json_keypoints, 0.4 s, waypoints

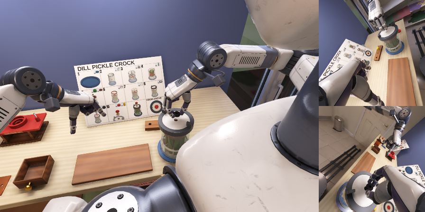R 409 -25 212, 0 -1 -100, 20 98 -1, 15, tips 16 30 124, 23 62 125, 6 59 125, -10 43 56, -22 42 51. L 487 266 216, 0 0 -100, -39 92 0, 69, tips 15 12 123, 15 -101 125, 7 -43 74, -10 -40 66, -22 -39 59. Base. Camera 2 203 621, 72 -29 -63, -39 -92 -2
{"right": {"points": [409.5, -24.2, 332.4, 405.6, -42.2, 212.5, 412.7, -7.7, 212.3], "thumb": [16.1, 30.3, 124.0], "index": [23.3, 61.8, 124.7], "middle": [6.4, 59.2, 124.8], "ring": [-9.9, 43.1, 55.7], "little": [-21.7, 41.9, 50.8]}, "left": {"points": [487.0, 266.5, 336.0, 469.6, 307.4, 216.0, 504.4, 225.1, 216.1], "thumb": [15.0, 12.0, 123.1], "index": [15.3, -101.3, 125.1], "middle": [6.6, -43.4, 73.8], "ring": [-9.9, -40.1, 66.1], "little": [-21.6, -39.4, 59.2]}, "base": [0.0, 0.0, 0.000]}

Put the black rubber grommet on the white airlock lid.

{"right": {"points": [409.6, -23.9, 324.7, 407.6, -34.1, 204.8, 411.9, -13.9, 204.8], "thumb": [16.8, 46.0, 119.1], "index": [22.2, 54.7, 122.1], "middle": [5.9, 52.1, 121.8], "ring": [-10.3, 42.7, 55.7], "little": [-21.3, 41.9, 50.7]}, "left": {"points": [486.3, 265.3, 336.8, 468.9, 306.3, 216.7, 503.8, 223.8, 216.9], "thumb": [15.0, 11.2, 123.0], "index": [15.7, -104.8, 124.1], "middle": [6.6, -44.1, 73.0], "ring": [-9.9, -40.1, 66.2], "little": [-21.4, -39.5, 59.2]}, "base": [0.0, -0.2, 0.000]}
